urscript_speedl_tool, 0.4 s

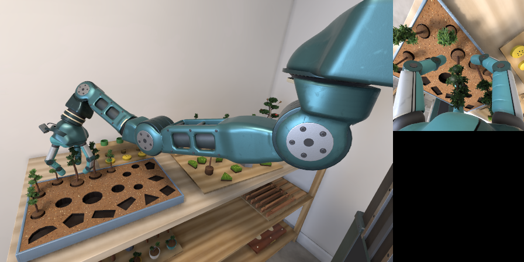R -358 379 527, 0 100 1, 66 0 75, 56, tips 0 -36 152, 32 18 153, -32 18 153. Base. Camera 477, 4 37 93, 99 -10 0

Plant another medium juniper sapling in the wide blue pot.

speedl(in_tool([0.003, 0.000, -0.119, 0.00, 0.00, 0.00]), a=5)
rq_move(158)
set_thumb([0.000, 0.000, 0.000])
set_index([0.000, 0.000, 0.000])
set_middle([0.000, 0.000, 0.000])
set_base([0.000, 0.000, 0.000])
